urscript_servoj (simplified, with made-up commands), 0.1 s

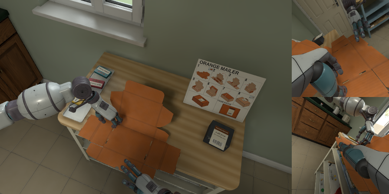R joints 41 70 -60 135 46 -27 2, 407 -125 813, 11 21 -97, 44 86 24, 35, tips 73 128 91, 38 177 120, 6 190 126. L joints 70 49 -56 107 90 -69 -45, 620 134 892, 0 0 -100, -2 100 0, 37, tips 21 -30 153, 29 -86 154, 6 -88 155. Torso joints 484. Base. Camera 224 -156 1823, 55 15 -82, 34 -94 6
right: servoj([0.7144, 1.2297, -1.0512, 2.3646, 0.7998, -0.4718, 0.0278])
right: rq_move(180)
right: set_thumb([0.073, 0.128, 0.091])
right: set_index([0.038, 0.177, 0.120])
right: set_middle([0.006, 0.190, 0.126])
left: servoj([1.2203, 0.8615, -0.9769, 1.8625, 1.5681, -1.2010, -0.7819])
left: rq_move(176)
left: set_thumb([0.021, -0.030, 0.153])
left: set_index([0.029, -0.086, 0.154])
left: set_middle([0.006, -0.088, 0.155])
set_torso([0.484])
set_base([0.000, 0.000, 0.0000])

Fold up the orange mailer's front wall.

right: servoj([0.8261, 1.2968, -1.2219, 2.3245, 1.1460, -0.3580, -0.3754])
right: rq_move(181)
right: set_middle([0.006, 0.189, 0.126])
left: servoj([1.2343, 0.7963, -1.0164, 1.8648, 1.5041, -1.1803, -0.7053])
left: rq_move(173)
left: set_thumb([0.021, -0.029, 0.153])
left: set_index([0.029, -0.087, 0.154])
left: set_middle([0.006, -0.087, 0.155])
set_base([0.000, 0.000, 0.0002])
